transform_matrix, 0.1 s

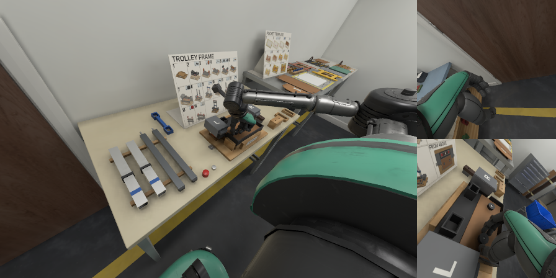R 389 -493 825, 0 -1 -100, -10 -99 1, 25, tips 14 29 124, 24 68 125, 7 70 125, -10 42 57, -22 41 52. L 391 497 929, 0 0 -100, -90 -44 0, 31, tips 15 -24 125, 24 -70 125, 6 -70 125, -10 -40 66, -21 -39 60. Base. Head -42 34. Camera 169 -59 1200, 46 -55 -69, -65 -74 16
right matrix: 0.995 -0.102 0.005 0.389 -0.102 -0.995 -0.012 -0.493 0.006 0.012 -1.000 0.825; gripper: 0.025; thumb: 0.014 0.029 0.124; index: 0.024 0.068 0.125; middle: 0.007 0.070 0.125; ring: -0.010 0.042 0.057; little: -0.022 0.041 0.052
left matrix: 0.445 -0.896 -0.002 0.391 -0.896 -0.445 -0.004 0.497 0.003 0.004 -1.000 0.929; gripper: 0.031; thumb: 0.015 -0.024 0.125; index: 0.024 -0.070 0.125; middle: 0.006 -0.070 0.125; ring: -0.010 -0.040 0.066; little: -0.021 -0.039 0.060
base: 0.000 0.000 0.000
head: -0.732 0.596

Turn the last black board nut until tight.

right matrix: 1.000 0.020 0.006 0.390 0.020 -1.000 -0.012 -0.494 0.006 0.012 -1.000 0.825; thumb: 0.015 0.028 0.124; middle: 0.007 0.069 0.125; little: -0.021 0.041 0.051
left matrix: 0.445 -0.896 -0.003 0.391 -0.896 -0.445 -0.004 0.497 0.003 0.004 -1.000 0.929; thumb: 0.015 -0.023 0.125; ring: -0.009 -0.040 0.066
